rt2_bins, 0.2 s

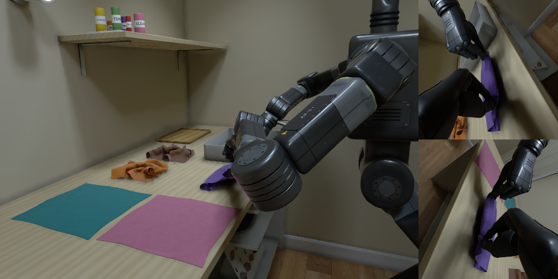R 395 -83 855, 42 -2 -91, 21 98 8, 0, tips 15 40 125, 16 53 126, 6 45 63, -10 43 56, -22 41 51. L 398 62 856, 42 1 -91, -19 98 -7, 0, tips 15 -39 125, 17 -52 126, 6 -45 63, -10 -43 56, -22 -42 51. Base. Camera 77 939 1191, 40 -89 -24, -91 -41 -2

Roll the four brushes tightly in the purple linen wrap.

0 128 128 128 128 128 128 254 128 128 128 128 128 128 128 128 128 128 128 128 128 128 128 128 128 128 128 128 128 255 128 128 128 128 128 128 128 128 128 128 128 128 128 128 128 128 128 128
